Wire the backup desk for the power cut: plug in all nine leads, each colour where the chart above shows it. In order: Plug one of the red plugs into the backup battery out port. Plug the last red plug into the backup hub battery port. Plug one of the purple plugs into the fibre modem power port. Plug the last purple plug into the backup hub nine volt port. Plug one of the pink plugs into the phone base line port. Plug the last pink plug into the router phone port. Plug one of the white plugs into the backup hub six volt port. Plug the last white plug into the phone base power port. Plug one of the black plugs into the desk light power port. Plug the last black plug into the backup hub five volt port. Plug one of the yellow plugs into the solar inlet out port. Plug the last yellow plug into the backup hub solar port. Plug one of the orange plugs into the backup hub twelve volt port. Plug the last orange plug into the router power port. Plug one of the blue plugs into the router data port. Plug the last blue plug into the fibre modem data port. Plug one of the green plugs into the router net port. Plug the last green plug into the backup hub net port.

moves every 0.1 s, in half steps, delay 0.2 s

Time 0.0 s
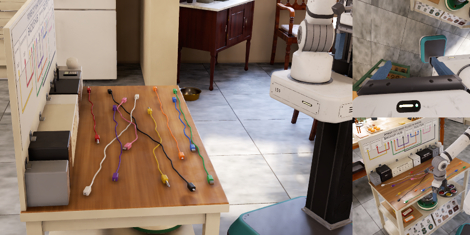C522 R626594587500600501451499587110e628501673

hold
B500500506
B500500521
B500500542
R503500500 B501500561
R504500499 B501501572
B501501576
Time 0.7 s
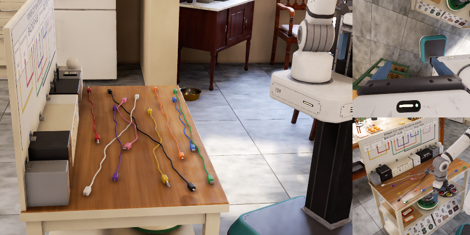C522 R630594587500600501449499586110e629501673

B502501567
B502501551
B505501532
R497500503 B512500519
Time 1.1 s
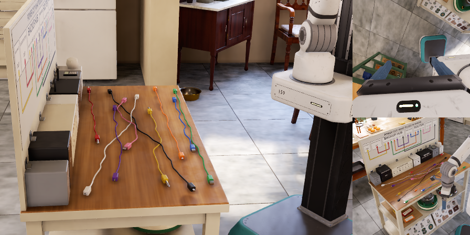C522 R646594587500600500437499578110e633501672

B522500510
R493502495 B531500506
B539500505
B544500504
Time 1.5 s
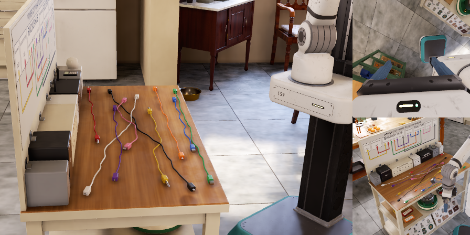C522 R648594584500600500434499575110e631501667

B546500504
B544500504
B539500504
B530500503
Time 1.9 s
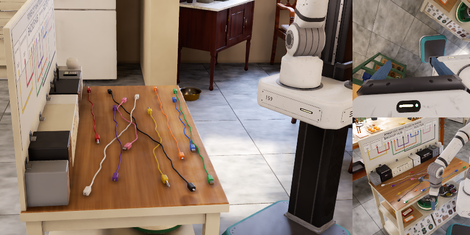C522 R634594571500600501434499575110e618501655

B520500503
B509500501
B503500494
B500500482
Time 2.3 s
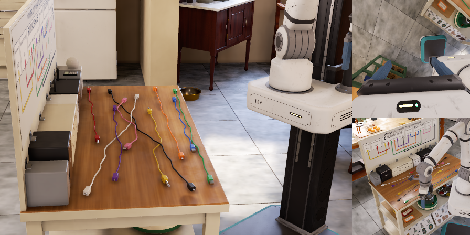C522 R625594562500600501433499574110e608501647

R499500499 B500500464
R496500498 B499500445
B499501430
R499500501 B498501415
